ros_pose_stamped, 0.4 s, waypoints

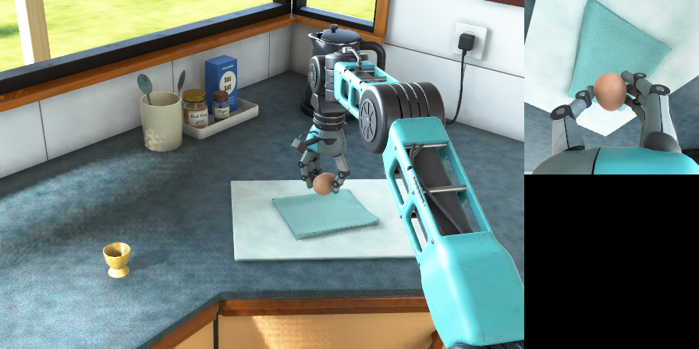R 541 -383 84, -1 1 -100, 100 -3 -1, 38, tips 0 -28 122, 19 19 123, 0 25 123, -19 20 123. Camera -106 570 715, 57 -67 -47, -75 -66 2
pose: {position: {x: 0.5414, y: -0.3830, z: 0.0843}, orientation: {x: -0.718, y: -0.696, z: 0.000, w: 0.004}}
gripper: {position: 0.0382}
thumb: {thumb_x: 0.0000, thumb_y: -0.0282, thumb_z: 0.1215}
index: {index_x: 0.0193, index_y: 0.0191, index_z: 0.1231}
middle: {middle_x: 0.0000, middle_y: 0.0248, middle_z: 0.1229}
ring: {ring_x: -0.0193, ring_y: 0.0203, ring_z: 0.1233}

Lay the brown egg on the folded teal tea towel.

pose: {position: {x: 0.5374, y: -0.3935, z: 0.0522}, orientation: {x: -0.718, y: -0.696, z: 0.001, w: 0.005}}
gripper: {position: 0.0232}
thumb: {thumb_x: 0.0000, thumb_y: -0.0205, thumb_z: 0.1198}
index: {index_x: 0.0193, index_y: 0.0156, index_z: 0.1224}
middle: {middle_x: 0.0000, middle_y: 0.0211, middle_z: 0.1222}
ring: {ring_x: -0.0193, ring_y: 0.0155, ring_z: 0.1223}
